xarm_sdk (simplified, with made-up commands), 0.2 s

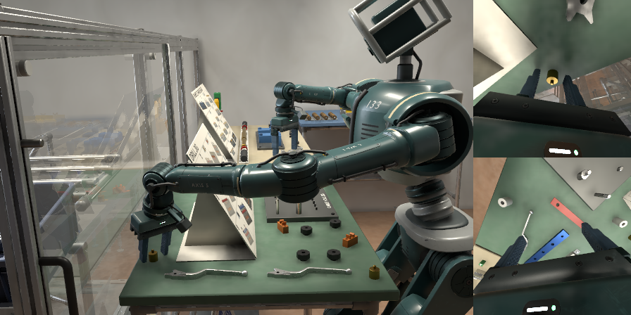R 301 -400 133, 0 -1 -100, 61 79 0, 110. L 666 178 21, 19 -24 -95, 77 64 0, 46. Base. Camera 431 1160 493, 3 -97 -24, -100 -2 -4
right.set_servo_cartesian([301.0, -399.6, 133.4, -179.8, 0.5, 142.2])
right.set_gripper_position(850)
left.set_servo_cartesian([666.3, 178.1, 20.9, -179.8, 17.8, 129.9])
left.set_gripper_position(357)
base.move(0.0, 0.0, 0.0)

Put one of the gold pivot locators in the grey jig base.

left.set_servo_cartesian([666.7, 178.1, 18.3, -179.9, 17.8, 129.9])
base.move(-0.1, 0.0, 0.0)
